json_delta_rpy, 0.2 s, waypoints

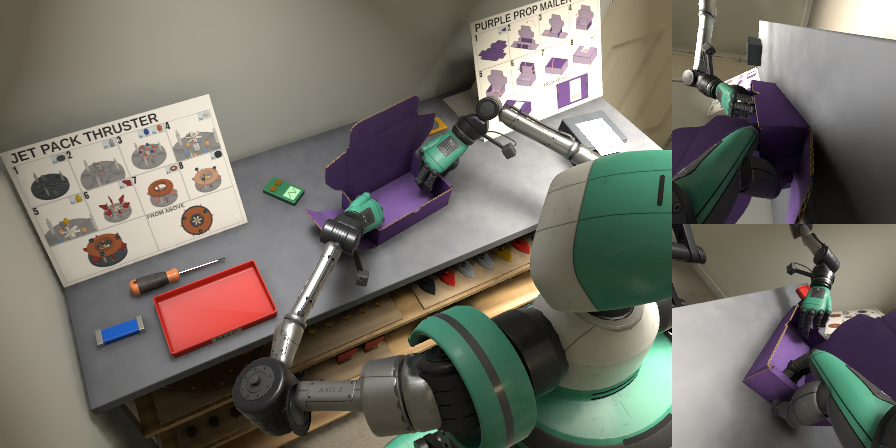R 560 -103 31, 17 7 -98, -17 98 4, 12, tips 15 33 125, 23 59 125, 6 61 124, -11 43 56, -22 41 52. L 547 107 22, 69 1 -73, -5 100 -4, 0, tips 14 -41 124, 22 -53 124, 7 -52 125, -10 -43 56, -22 -42 51. Base. Camera -149 503 1035, 55 -27 -79, -43 -90 1

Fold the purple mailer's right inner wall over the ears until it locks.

{"right": {"position": {"x": 0.1, "y": -4.0, "z": -18.1}, "rotation": {"roll": 0.1, "pitch": 1.9, "yaw": -0.4}, "grip": 0.00, "thumb": {"thumb_x": 0.1, "thumb_y": 8.2, "thumb_z": -2.1}, "index": {"index_x": -0.1, "index_y": -0.1, "index_z": 0.3}, "middle": {"middle_x": 0.0, "middle_y": 0.4, "middle_z": -0.1}, "ring": {"ring_x": 1.0, "ring_y": -1.9, "ring_z": 4.0}, "little": {"little_x": 1.0, "little_y": 0.1, "little_z": 1.5}}, "left": {"position": {"x": 2.5, "y": -0.9, "z": -2.0}, "rotation": {"roll": 0.0, "pitch": 0.2, "yaw": 0.0}, "thumb": {"thumb_x": 7.1, "thumb_y": -36.9, "thumb_z": -21.0}, "index": {"index_x": -2.2, "index_y": 18.2, "index_z": -9.1}, "middle": {"middle_x": -3.4, "middle_y": 19.0, "middle_z": -12.0}, "ring": {"ring_x": -0.3, "ring_y": 0.5, "ring_z": 0.3}, "little": {"little_x": 0.6, "little_y": 0.8, "little_z": 0.9}}}
